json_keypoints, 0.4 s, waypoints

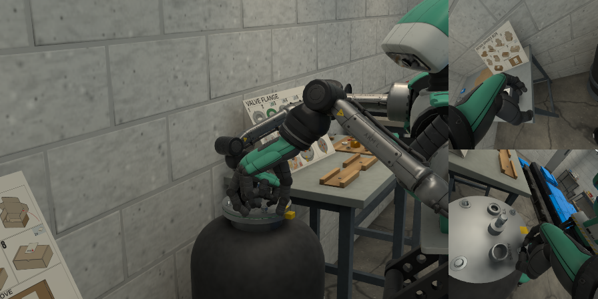R 473 -83 34, 0 -1 -100, -76 -65 1, 7, tips 17 31 106, 18 61 109, 7 45 63, -10 42 56, -22 42 51. L 339 399 231, 0 -1 -100, -99 -17 1, 44, tips 15 -17 125, 24 -76 125, 6 -77 125, -10 -40 66, -22 -39 60. Base. Camera 99 1230 567, 34 -91 -26, -94 -34 -3
{"right": {"points": [473.6, -82.5, 153.9, 483.4, -74.5, 33.8, 462.7, -92.3, 34.0], "thumb": [16.9, 30.7, 106.2], "index": [17.9, 61.5, 108.7], "middle": [6.5, 44.7, 62.8], "ring": [-10.2, 41.9, 55.8], "little": [-22.0, 42.0, 50.6]}, "left": {"points": [340.0, 400.0, 351.2, 307.8, 393.6, 231.4, 371.1, 404.5, 231.0], "thumb": [15.1, -17.2, 124.5], "index": [23.8, -76.1, 125.4], "middle": [6.4, -76.7, 125.4], "ring": [-9.6, -40.4, 66.4], "little": [-21.7, -39.5, 59.6]}, "base": [0.0, 0.0, 0.000]}

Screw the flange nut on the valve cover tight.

{"right": {"points": [471.7, -83.3, 157.9, 474.2, -66.9, 37.9, 471.9, -99.8, 37.9], "thumb": [16.9, 27.6, 106.2], "index": [16.9, 66.7, 107.7], "middle": [6.5, 43.7, 68.8], "ring": [-10.2, 40.9, 59.8], "little": [-22.1, 40.7, 54.7]}, "left": {"points": [339.7, 399.6, 351.6, 307.8, 393.0, 231.7, 371.0, 403.7, 231.4], "thumb": [15.1, -17.3, 124.5], "ring": [-9.6, -40.4, 66.5], "little": [-21.3, -39.5, 58.9]}, "base": [0.0, 0.3, 0.000]}
